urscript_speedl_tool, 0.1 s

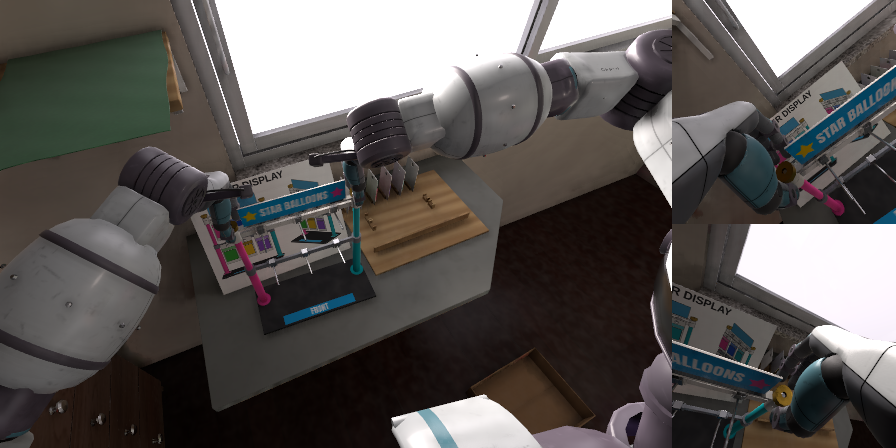R 19 526 535, 1 100 0, -8 0 100, 37, tips 20 29 153, 33 87 155, 9 86 154. L -248 525 444, 0 100 0, 22 0 -98, 38, tips 22 -28 153, 34 -86 154, 9 -87 154. Base. Camera 865, -4 77 64, 100 5 0

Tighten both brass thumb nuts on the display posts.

speedl(in_tool([0.005, -0.002, 0.000, -0.01, -0.01, -1.36]), a=5) # right
rq_move(178) # right
set_thumb([0.000, 0.000, 0.000]) # right
set_index([0.000, 0.000, 0.000]) # right
set_middle([0.000, 0.000, 0.000]) # right
speedl(in_tool([-0.004, 0.004, 0.001, 0.00, 0.01, -1.41]), a=5) # left
rq_move(177) # left
set_thumb([0.000, 0.000, 0.000]) # left
set_index([0.000, 0.000, 0.000]) # left
set_middle([0.000, 0.000, 0.000]) # left
set_base([0.000, 0.000, 0.00])
